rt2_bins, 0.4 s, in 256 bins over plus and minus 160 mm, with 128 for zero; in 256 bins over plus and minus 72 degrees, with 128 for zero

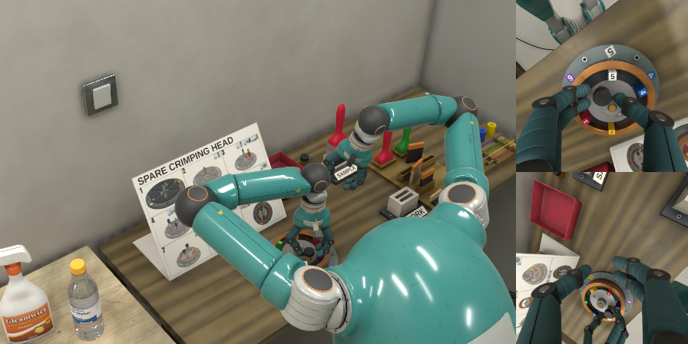R 427 -161 965, 31 6 -95, -80 -52 -29, 30, tips 0 -24 145, 12 23 147, -12 23 146. L 342 9 869, -1 0 -100, 53 85 0, 33, tips 0 26 145, 12 -25 147, -12 -24 146. Base. Camera -616 921 2172, 62 -48 -63, -60 -80 2

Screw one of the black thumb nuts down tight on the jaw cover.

0 128 128 128 128 128 128 194 128 128 128 128 128 128 128 128 128 128 128 128 128 128 130 206 128 125 128 128 133 127 128 133 128 128 128 128
